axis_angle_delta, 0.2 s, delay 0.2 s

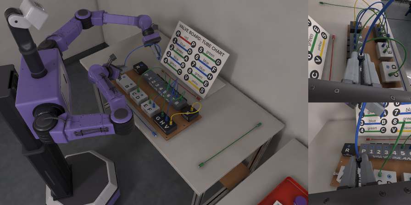R 422 157 1052, 68 57 -47, 64 -77 0, 11. L 630 217 1053, 21 -80 -57, -97 -25 -1, 11. Base. Camera 344 -956 2045, 14 64 -76, 97 -23 -2

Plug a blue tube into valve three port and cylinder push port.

right position: 0.5 2.4 -9.6; rotation: 0.61 -0.77 -0.20 4.9; gripper: 0.0
left position: -0.8 -0.5 -9.7; rotation: -0.77 -0.24 0.59 13.0; gripper: 0.0
base: 0.0 0.0 0.0
